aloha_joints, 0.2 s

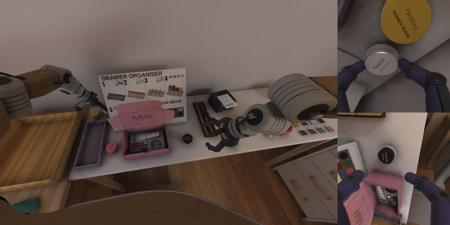R joints 93 34 -99 131 -64 -19 -11, 333 -123 159, 22 33 -92, -94 -18 -29, 61, tips 0 -53 147, 0 24 147. L joints 77 38 -104 37 -49 19 -25, 537 446 39, 28 -17 -94, 53 85 1, 46, tips 0 14 148, 0 -49 147. Torso joints 552. Base. Head 6 52. Camera 95 9 614, 61 6 -79, 10 -99 0
[1.337, 0.668, -1.810, 0.645, -0.859, 0.337, -0.442, 0.37, 0.000, 0.014, 0.148, 0.000, -0.049, 0.147, 1.616, 0.598, -1.728, 2.288, -1.124, -0.330, -0.186, 0.48, 0.000, -0.053, 0.147, 0.000, 0.024, 0.147, 0.552, 0.000, 0.000, 0.000, 0.104, 0.906]

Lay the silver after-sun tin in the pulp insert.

[1.406, 0.837, -1.725, 0.936, -0.984, 0.225, -0.386, 0.25, 0.000, 0.005, 0.145, 0.000, -0.036, 0.146, 1.616, 0.598, -1.729, 2.290, -1.125, -0.331, -0.184, 0.35, 0.000, -0.040, 0.146, 0.000, 0.020, 0.147, 0.552, 0.000, 0.000, 0.000, 0.101, 0.906]
